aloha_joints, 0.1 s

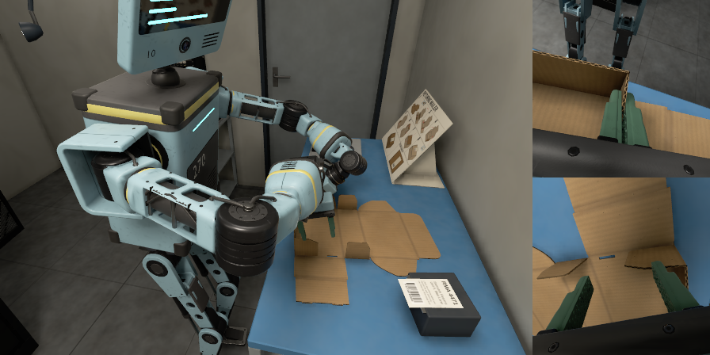R joints 97 31 -100 111 73 -79 -10, 428 -102 92, 21 0 -98, -98 -6 -21, 69. L joints 83 21 -94 68 118 -107 54, 376 124 54, -75 -4 -66, -6 100 0, 2. Torso joints 514. Base. Camera 408 -733 672, -16 83 -53, 99 16 -4
[1.444, 0.358, -1.634, 1.195, 2.067, -1.861, 0.940, 0.02, 1.700, 0.536, -1.740, 1.945, 1.279, -1.383, -0.175, 0.63, 0.514, 0.000, 0.000, 0.000]

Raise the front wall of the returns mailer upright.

[1.438, 0.414, -1.651, 1.359, 2.066, -1.821, 1.001, 0.00, 1.692, 0.552, -1.750, 2.084, 1.242, -1.422, -0.010, 0.63, 0.514, 0.000, 0.000, 0.000]
